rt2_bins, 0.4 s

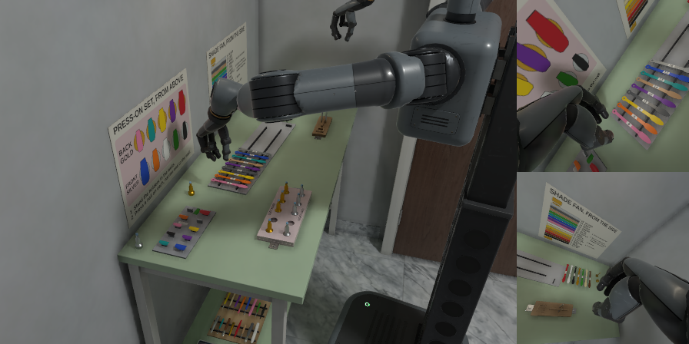R 437 -423 353, 0 0 -100, 97 -25 0, 22, tips 17 28 124, 25 66 125, 6 66 124, -13 40 66. L 604 153 126, -26 6 -96, -94 21 27, 22, tips 17 -27 124, 25 -66 124, 6 -67 124, -13 -40 67. Base. Camera -5 1107 790, 38 -75 -54, -89 -45 0

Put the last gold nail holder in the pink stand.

0 128 128 128 128 128 128 197 128 128 128 128 128 128 128 128 128 128 128 128 148 137 128 125 113 202 196 128 128 128 128 128 128 128 128 128 128 128 128 128 128 128
